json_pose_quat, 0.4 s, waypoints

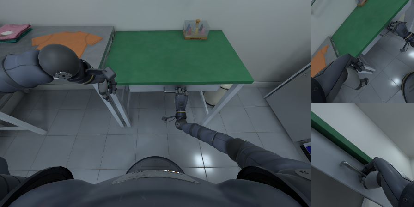R 603 -139 674, 98 1 -18, 18 1 98, 0, tips 14 44 122, 19 51 124, 4 49 122, -12 46 120, -28 54 109. L 405 183 884, -17 3 -98, -96 20 17, 27, tips 15 -26 124, 21 -68 125, 4 -68 125, -12 -68 122, -27 -70 109. Base. Head 0 57. Camera 121 0 1264, 54 0 -84, 0 -100 0
{"right": {"position": [0.603, -0.139, 0.674], "rotation": [0.450, 0.539, 0.549, 0.455], "gripper": 0.000, "thumb": [0.014, 0.044, 0.122], "index": [0.019, 0.051, 0.124], "middle": [0.004, 0.049, 0.122], "ring": [-0.012, 0.046, 0.120], "little": [-0.028, 0.054, 0.109]}, "left": {"position": [0.405, 0.183, 0.884], "rotation": [0.055, 0.629, -0.772, -0.067], "gripper": 0.027, "thumb": [0.015, -0.026, 0.124], "index": [0.021, -0.068, 0.125], "middle": [0.004, -0.068, 0.125], "ring": [-0.012, -0.068, 0.122], "little": [-0.027, -0.070, 0.109]}, "base": [0.000, 0.000, 0.000], "head": [-0.002, 1.002]}

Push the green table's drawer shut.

{"right": {"position": [0.608, -0.139, 0.675], "rotation": [0.448, 0.541, 0.549, 0.453], "thumb": [0.020, 0.074, 0.105], "index": [0.020, 0.035, 0.116], "middle": [0.004, 0.047, 0.121], "little": [-0.027, 0.052, 0.108]}, "left": {"position": [0.405, 0.183, 0.885], "gripper": 0.028, "thumb": [0.015, -0.025, 0.124], "middle": [0.004, -0.068, 0.126]}}
